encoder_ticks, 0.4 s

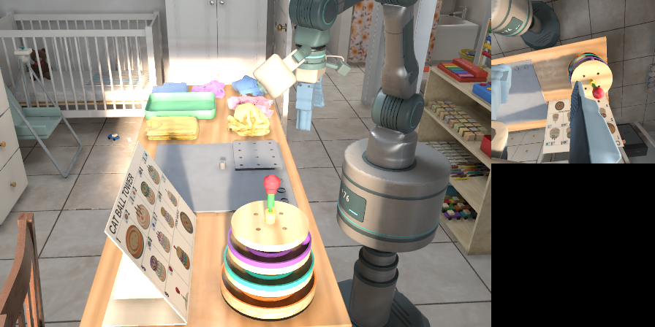R joints -27 14 84 0 81 72, 492 235 412, 0 -1 -100, 71 71 -1, 90. Torso joints 170. Base. Camera 977 1077 823, -33 -82 -47, -93 37 1
1740,2213,3006,2043,2975,2869,90,170,0,0,2048

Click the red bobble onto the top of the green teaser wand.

done
